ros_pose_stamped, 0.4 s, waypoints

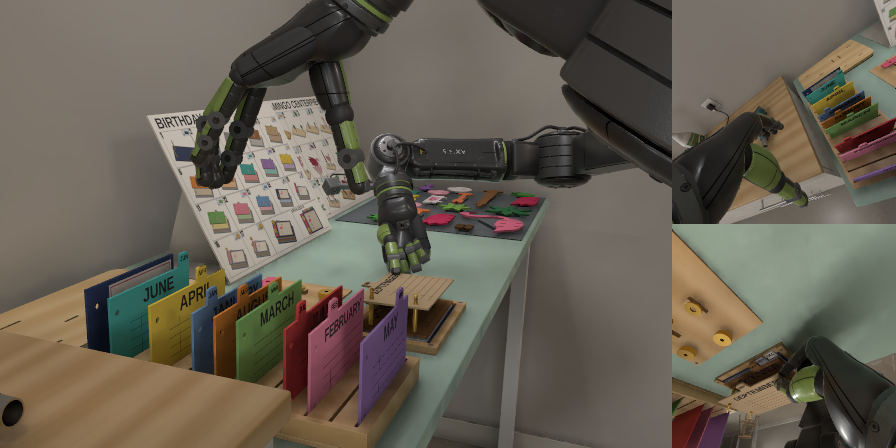R 454 -223 23, -26 93 -25, -16 -30 -94, 0, tips 15 41 124, 17 52 126, 6 45 63, -10 43 56, -22 42 51. L 457 239 240, 0 0 -100, -100 0 0, 96, tips 15 12 123, 21 -106 124, 4 -106 125, -13 -107 122, -28 -104 102. Base. Camera 261 763 331, 27 -93 -23, -96 -29 2
right_pose: {position: {x: 0.4536, y: -0.2227, z: 0.0228}, orientation: {x: -0.791, y: -0.012, z: 0.154, w: 0.592}}
right_gripper: {position: 0.0000}
right_thumb: {thumb_x: 0.0152, thumb_y: 0.0410, thumb_z: 0.1240}
right_index: {index_x: 0.0169, index_y: 0.0524, index_z: 0.1258}
right_middle: {middle_x: 0.0064, middle_y: 0.0448, middle_z: 0.0629}
right_ring: {ring_x: -0.0103, ring_y: 0.0431, ring_z: 0.0559}
right_little: {little_x: -0.0220, little_y: 0.0418, little_z: 0.0508}
left_pose: {position: {x: 0.4566, y: 0.2386, z: 0.2403}, orientation: {x: 0.707, y: -0.707, z: -0.001, w: 0.001}}
left_gripper: {position: 0.0960}
left_thumb: {thumb_x: 0.0151, thumb_y: 0.0120, thumb_z: 0.1231}
left_index: {index_x: 0.0211, index_y: -0.1056, index_z: 0.1242}
left_middle: {middle_x: 0.0040, middle_y: -0.1062, middle_z: 0.1253}
left_ring: {ring_x: -0.0125, ring_y: -0.1069, ring_z: 0.1215}
left_little: {little_x: -0.0281, little_y: -0.1044, little_z: 0.1022}
base: {forward: 0.0000, left: 0.0000, turn_left: 0.000}

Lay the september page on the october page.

right_pose: {position: {x: 0.4538, y: -0.2220, z: 0.0199}, orientation: {x: -0.809, y: -0.006, z: 0.156, w: 0.566}}
right_thumb: {thumb_x: 0.0151, thumb_y: 0.0400, thumb_z: 0.1240}
right_index: {index_x: 0.0172, index_y: 0.0535, index_z: 0.1258}
right_ring: {ring_x: -0.0106, ring_y: 0.0427, ring_z: 0.0555}
right_little: {little_x: -0.0216, little_y: 0.0417, little_z: 0.0508}
left_pose: {position: {x: 0.4567, y: 0.2387, z: 0.2402}, orientation: {x: 0.707, y: -0.707, z: -0.001, w: 0.001}}
base: {forward: -0.0001, left: 0.0003, turn_left: 0.000}
